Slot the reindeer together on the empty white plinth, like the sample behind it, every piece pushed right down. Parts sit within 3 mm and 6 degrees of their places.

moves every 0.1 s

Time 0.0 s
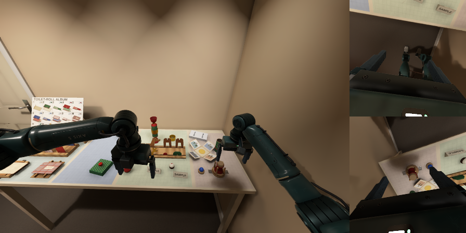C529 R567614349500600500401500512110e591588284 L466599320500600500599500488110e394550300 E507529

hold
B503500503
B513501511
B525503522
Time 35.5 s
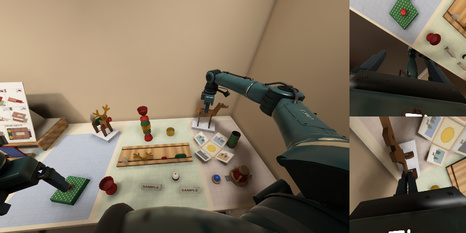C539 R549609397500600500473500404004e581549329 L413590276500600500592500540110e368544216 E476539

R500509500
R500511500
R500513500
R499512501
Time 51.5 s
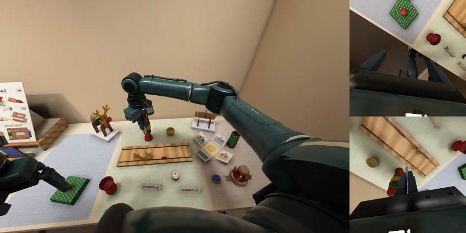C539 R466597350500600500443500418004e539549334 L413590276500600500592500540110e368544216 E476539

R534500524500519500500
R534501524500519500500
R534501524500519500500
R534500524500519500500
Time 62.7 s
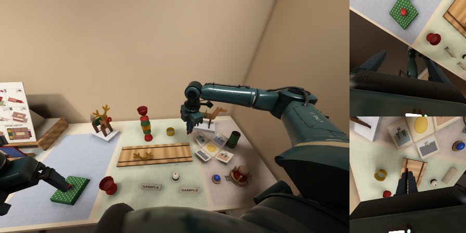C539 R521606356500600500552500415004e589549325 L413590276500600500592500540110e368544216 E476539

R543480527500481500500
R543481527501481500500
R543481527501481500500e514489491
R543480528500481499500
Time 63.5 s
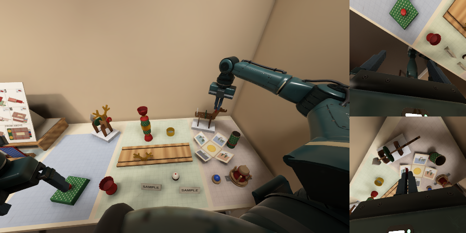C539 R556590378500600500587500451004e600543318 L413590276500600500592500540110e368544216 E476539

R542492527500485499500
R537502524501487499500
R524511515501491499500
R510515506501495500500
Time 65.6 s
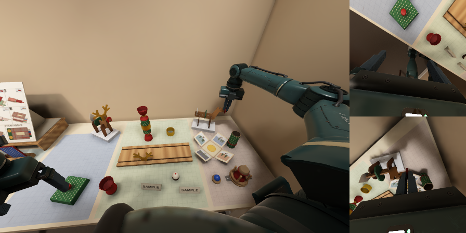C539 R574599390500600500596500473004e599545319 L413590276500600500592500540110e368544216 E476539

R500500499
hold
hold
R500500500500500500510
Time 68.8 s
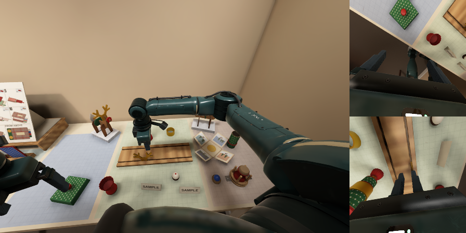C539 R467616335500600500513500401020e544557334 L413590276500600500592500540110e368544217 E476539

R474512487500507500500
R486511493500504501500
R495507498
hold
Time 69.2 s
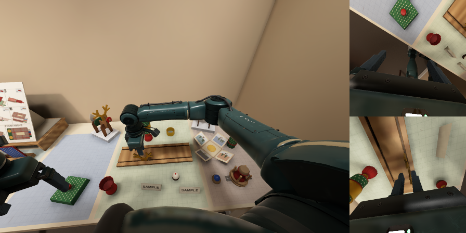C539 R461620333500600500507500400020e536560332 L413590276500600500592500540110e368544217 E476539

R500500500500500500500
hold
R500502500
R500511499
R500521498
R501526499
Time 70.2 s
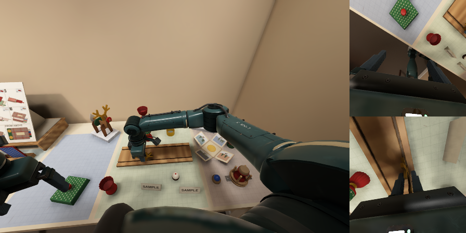C539 R461633332500600499507499400020e536566330 L413590276500600500592500540110e368544216 E476539

hold
hold
R500500501500500500480
hold
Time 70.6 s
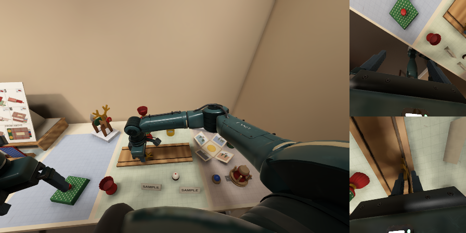C539 R462633332500600500507500400020e536567330 L413590276500600500592500540110e368544216 E476539

R499501500
hold
hold
hold
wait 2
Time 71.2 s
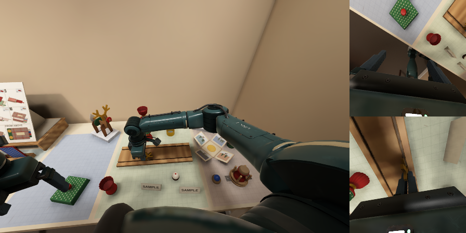C539 R461633332500600499507499400005e535567330 L413590276500600500592500540110e368544217 E476539

R500493500
R501484501
R507473505500498500500
R515468508500495500500e516481508
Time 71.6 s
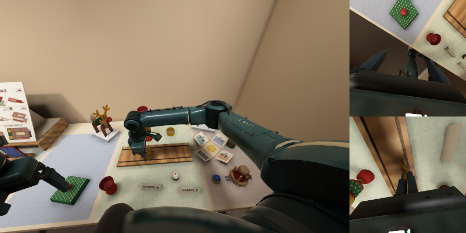C539 R463625334500600500509500400005e537564331 L413590276500600500592500540110e368544217 E476539

R527469515500492500500e527479509
R537474521500489500500
R542478524500487500500
R542481524500486500500
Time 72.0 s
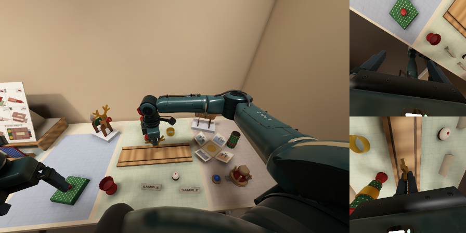C539 R479614342499600500526500403005e552556334 L413590276500600500592500540110e368544216 E476539

R542482524500486499500
R543482525500486499500
R543483525500485500500
R543482525500485500500e536486493
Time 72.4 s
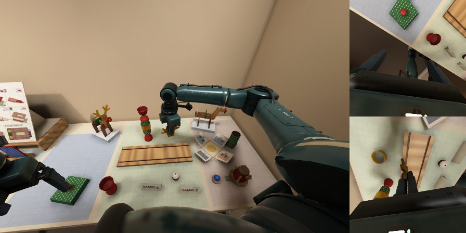C539 R497606353499600500546500411005e568552333 L413590276500600500592500540110e368544216 E476539

R543482524500484500500
R543483524500484499500
R543483525500484499500
R543482525500484500500
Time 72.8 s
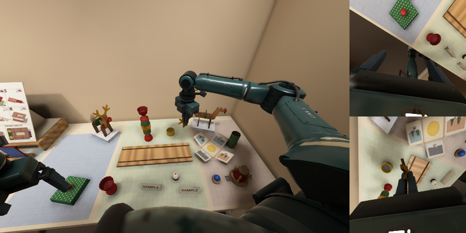C539 R514600362500600500564500423005e581547329 L413590276500600500592500540110e368544216 E476539

R543482525500484500500
R543482524500484500500
R543483524500484500500
R543482525501485500500e515490492
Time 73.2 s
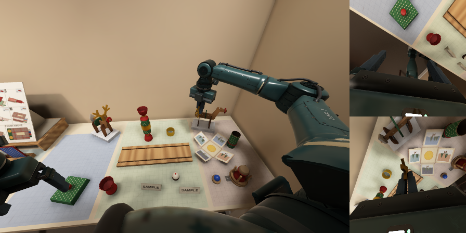C539 R535591374500600499582500442005e590544325 L413590276500600500592500540110e368544216 E476539

R543482525501485500500
R543482525500485500500
R544485525500486499500
R544487525501487499500
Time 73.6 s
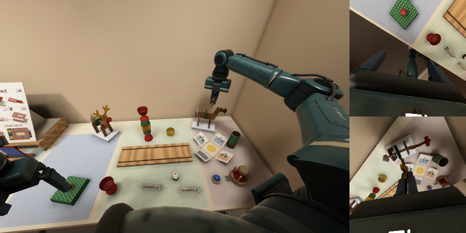C539 R553584385500600499592500460005e594541323 L413590276500600500592500540110e368544216 E476539

R541496523501488499500
R535505520500490500500
R521513512500493500500
R508515505501496500500
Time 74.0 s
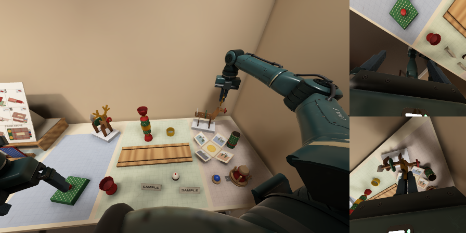C539 R565587391500600499596500472005e593542323 L413590276500600500592500540110e368544216 E476539

R502510501
hold
hold
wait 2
R500503500
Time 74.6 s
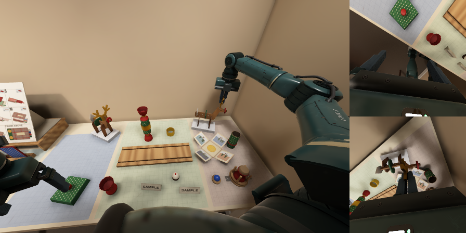C539 R566588392500600500596500473005e594543323 L413590276500600500592500540110e368544216 E476539

R500506500
R500507500
R500506500
R500506500
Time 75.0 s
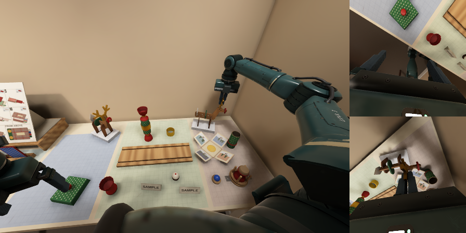C539 R566591392500600500596500473005e594543322 L413590276500600500592500540110e368544216 E476539

R500506500
R500508500
R500509500
R500509500e501498500
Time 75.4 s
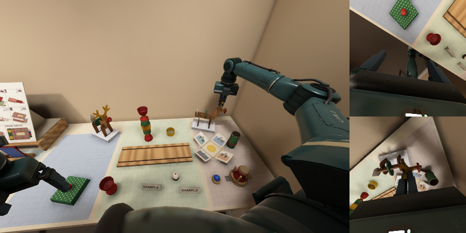C539 R566594392500600500596500473005e594545322 L413590276500600500592500540110e368544216 E476539

R500509500e501499499
R500507500
R500505500
hold
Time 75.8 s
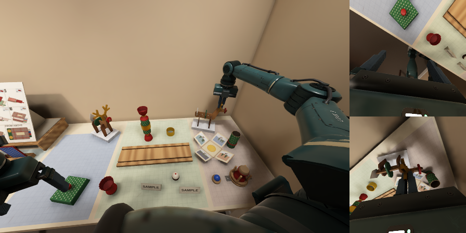C539 R566597392500600500596500473005e594544322 L413590276500600500592500540110e368544216 E476539

hold
R500500500499500499515
hold
R499500500500500500500
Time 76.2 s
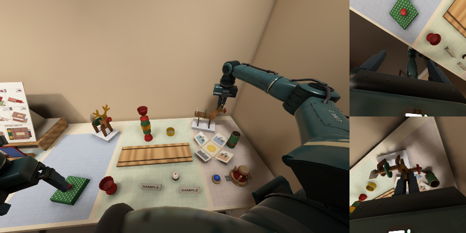C539 R566597392501600499596499473014e594544323 L413590276500600500592500540110e368544216 E476539

hold
R499500500
R500492500
R500483500
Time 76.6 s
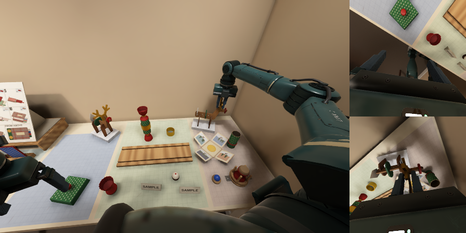C539 R565596391500600500596500473020e594544322 L413590276500600500592500540110e368544216 E476539

R500471500
R499461499500500500540
R494457493500500500540
R487458485500500500540
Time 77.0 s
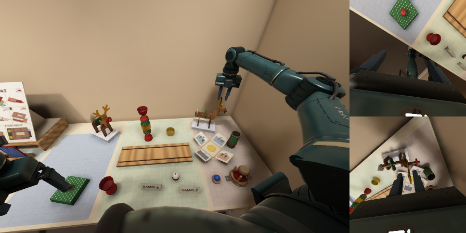C539 R564581390500600500596500473031e594540323 L413590276500600500592500540110e368544216 E476539

R480469476500500500540
R476481472499500500535
R480491476e507496494
R487496484
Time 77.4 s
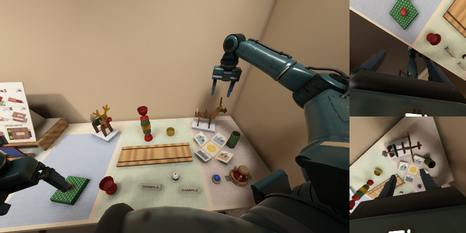C539 R557571381500600500596500473062e596537321 L413590276500600500592500540110e368544217 E476539

R494499492
R498500497
hold
hold
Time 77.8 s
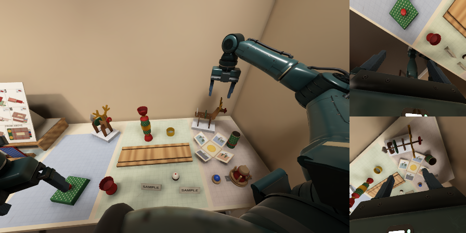C539 R554571378500600499596500473075e597537320 L413590276500600500592500540110e368544216 E476539

hold
hold
hold
hold
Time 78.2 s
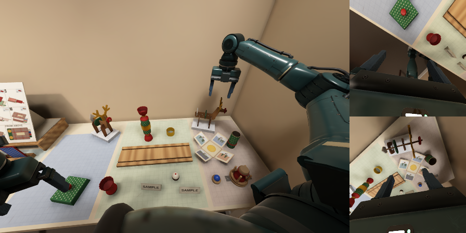C539 R554571378500600499596500473075e597537320 L413590276500600500592500540110e368544216 E476539

hold
hold
hold
hold
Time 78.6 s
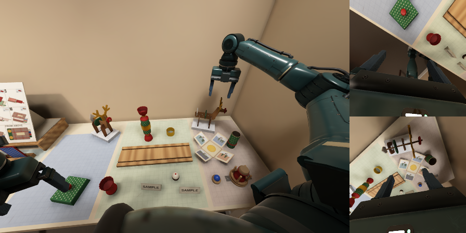C539 R554571378500600499596500473075e597537320 L413590276500600500592500540110e368544216 E476539

done
